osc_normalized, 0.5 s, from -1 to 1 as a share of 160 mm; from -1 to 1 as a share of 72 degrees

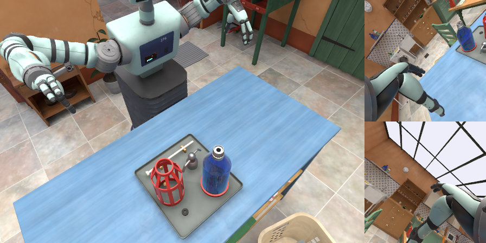R 531 -464 455, 84 11 -54, 55 -7 84, 81, tips 12 -31 89, 18 110 90, 3 111 91. L 479 131 364, 0 0 -100, -100 0 0, 81, tips 13 10 103, 18 -89 104, 3 -90 105. Base. Camera 965 -459 812, -52 35 -78, 61 79 -6

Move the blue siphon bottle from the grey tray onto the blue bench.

[-0.110, -0.065, -0.283, 0.518, 0.236, -0.124, -1.00, 0.000, 0.000, 0.000, 0.000, 0.000, 0.000, 0.000, 0.000, 0.000, 0.000, 0.000, 0.000, 0.000, 0.000, 0.000, -1.00, 0.000, 0.000, 0.000, 0.000, 0.000, 0.000, 0.000, 0.000, 0.000, 0.000, 0.000, 0.000]
